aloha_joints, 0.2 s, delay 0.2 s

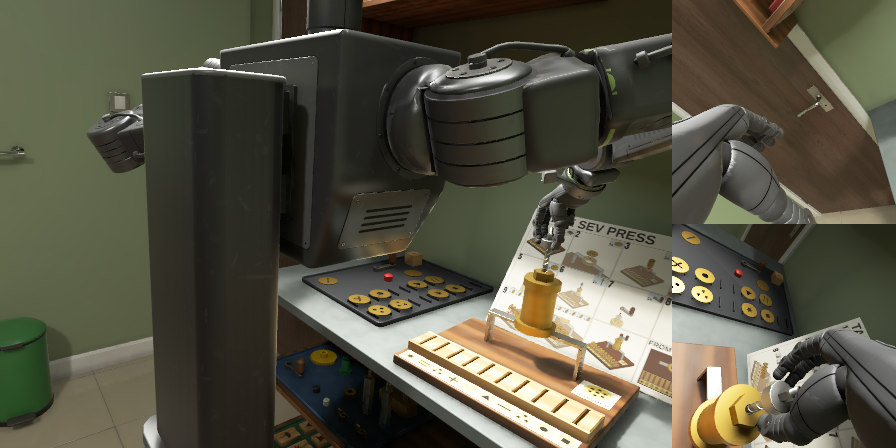R joints 112 41 -122 110 90 -33 16, 503 -79 1099, -1 -2 -100, 59 81 -2, 33, tips 13 16 104, 20 62 105, 5 62 105, -9 34 55, -18 33 49. L joints 116 130 -84 117 77 -64 10, 294 610 1240, 31 14 -94, -85 -40 -34, 81, tips 13 10 103, 18 -89 104, 3 -90 105, -11 -90 102, -24 -88 86. Torso joints 842. Base. Camera -290 -459 1304, 60 76 -24, 79 -61 6
[2.022, 2.262, -1.471, 2.042, 1.338, -1.119, 0.176, 1.00, 0.013, 0.010, 0.103, 0.018, -0.089, 0.104, 0.003, -0.090, 0.105, -0.011, -0.090, 0.102, -0.024, -0.088, 0.086, 1.955, 0.710, -2.138, 1.926, 1.565, -0.579, 0.281, 0.41, 0.013, 0.016, 0.104, 0.020, 0.062, 0.105, 0.005, 0.062, 0.105, -0.009, 0.034, 0.055, -0.018, 0.033, 0.049, 0.842, 0.000, 0.000, 0.000]

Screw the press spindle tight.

[2.022, 2.263, -1.469, 2.042, 1.339, -1.120, 0.175, 1.00, 0.013, 0.010, 0.103, 0.018, -0.089, 0.104, 0.003, -0.090, 0.105, -0.011, -0.090, 0.102, -0.024, -0.088, 0.086, 1.651, 0.704, -1.761, 1.627, 2.130, -0.979, -0.921, 0.41, 0.013, 0.016, 0.105, 0.020, 0.061, 0.105, 0.005, 0.062, 0.105, -0.009, 0.034, 0.055, -0.017, 0.033, 0.049, 0.842, 0.000, 0.000, 0.000]
